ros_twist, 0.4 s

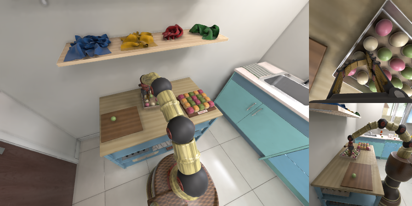R 785 33 893, 0 0 -100, 55 -83 0, 38. Base. Camera 55 169 1742, 61 -19 -77, -29 -96 0

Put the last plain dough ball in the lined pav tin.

twist: {linear: {x: -0.001, y: -0.002, z: 0.000}, angular: {x: 0.00, y: -0.01, z: 0.01}}
gripper: {position: 0.041}
cmd_vel: {linear: {x: 0.000, y: 0.000}, angular: {z: 0.000}}
